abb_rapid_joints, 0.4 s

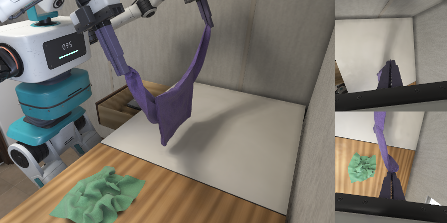R joints 126 38 -86 92 -83 103 -29, 508 -201 1190, 42 -5 -91, 90 -11 42, 4. L joints 114 50 -74 66 -94 104 100, 581 393 1190, 42 -6 -91, 90 -11 42, 3. Torso joints 321. Base. Camera 841 -700 1417, -33 79 -51, 92 38 -1
T_ROB_R: MoveAbsJ [126.0,38.3,-86.3,92.4,-82.5,102.6,-29.0], vmax, fine, tool0;
T_ROB_R: g_MoveTo 3.6;
T_ROB_L: MoveAbsJ [114.2,49.8,-73.6,66.0,-93.6,103.6,99.8], vmax, fine, tool0;
T_ROB_L: g_MoveTo 3.1;
Set_torso [320.9];
Set_base [0.0,0.0,0.0];

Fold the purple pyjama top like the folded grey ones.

T_ROB_R: MoveAbsJ [125.4,39.2,-86.2,93.9,-81.9,102.5,-28.8], vmax, fine, tool0;
T_ROB_R: g_MoveTo 1.3;
T_ROB_L: MoveAbsJ [113.6,51.1,-73.6,67.3,-93.4,103.7,99.7], vmax, fine, tool0;
T_ROB_L: g_MoveTo 0.0;
Set_base [-0.2,0.0,0.0];
